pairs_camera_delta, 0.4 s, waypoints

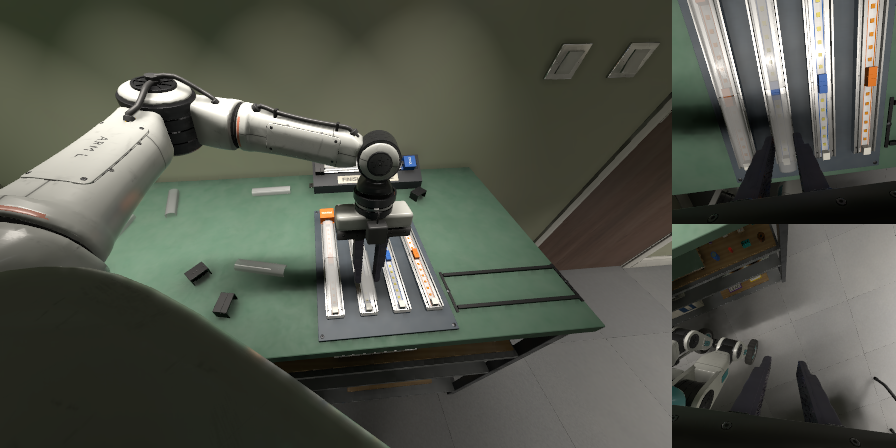R 441 325 168, 0 69 72, 91 31 -29, 38. L 66 108 506, 1 81 59, 100 -6 7, 28. Base. Head 30 46. Camera 499, 0 -70 -72

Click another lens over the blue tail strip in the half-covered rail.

R: position x=+0 y=+0 z=+0 | L: position x=+0 y=+2 z=+2 rotation rx=+0.2 ry=+0.1 rz=-0.2 grip=-28 | base forward=+0 left=+0 turn_left=+0.0
